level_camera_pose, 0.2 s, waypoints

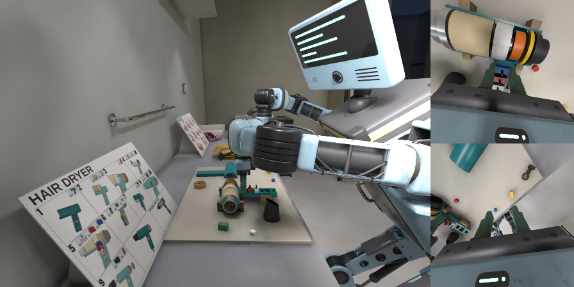R 219 242 993, -1 100 0, 59 1 80, 41. L 88 360 757, 0 100 0, 9 0 100, 29. Base. Camera 424, -1 23 97, 100 5 0
R555561498499600500559501580041 L522590439500600500509500600029 B500500500

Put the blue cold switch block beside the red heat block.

L522590439500600500509500600041
